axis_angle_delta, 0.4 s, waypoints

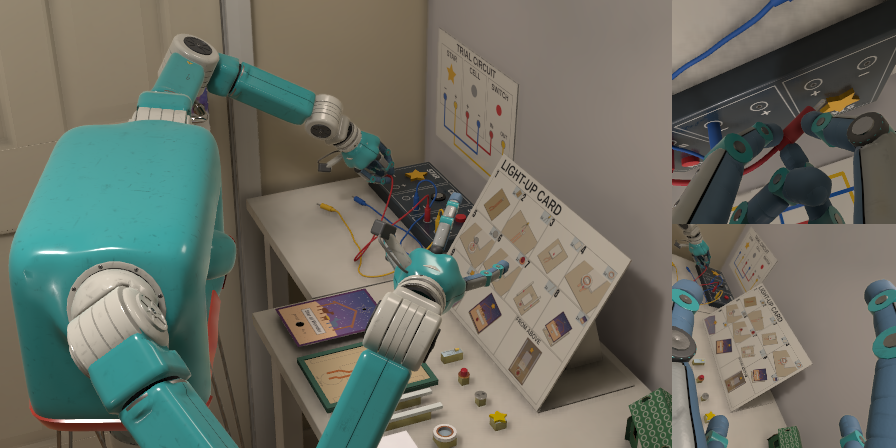R 438 -194 432, 32 94 -11, 94 -33 -12, 126, tips 0 -73 123, 72 0 123, 0 72 123, -72 0 123. L 422 700 87, 61 27 -74, -61 76 -23, 0, tips 0 25 123, 10 0 126, 0 17 79, -6 0 123. Base. Camera 290 -1390 1159, 1 87 -50, 100 -2 -2

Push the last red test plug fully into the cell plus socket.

right position: 0.0 0.0 0.0
left position: 0.5 -0.2 0.3; rotation: -0.63 -0.43 0.64 17.5; thumb: 0.0 0.0 0.0; index: -0.8 0.0 -0.4; middle: 0.0 0.0 0.1; ring: 0.8 0.0 -0.3
